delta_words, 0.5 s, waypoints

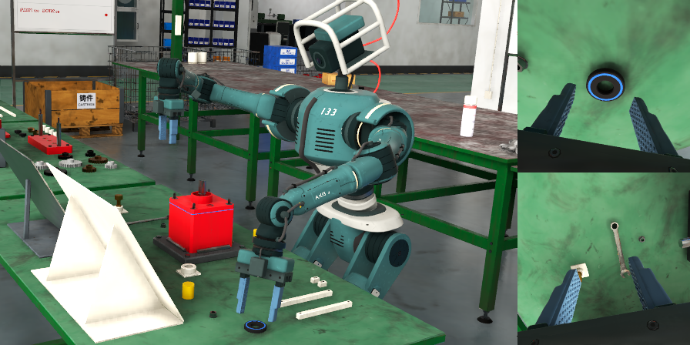R -253 407 2121, 0 100 -1, 56 0 -83, 56. L 30 616 1369, -12 97 -23, 90 1 -44, 62. Base. Camera 654, 1 23 97, 100 -6 0

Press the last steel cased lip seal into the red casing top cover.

L left 2 down 19 near 4 tipaway 0 B500500500
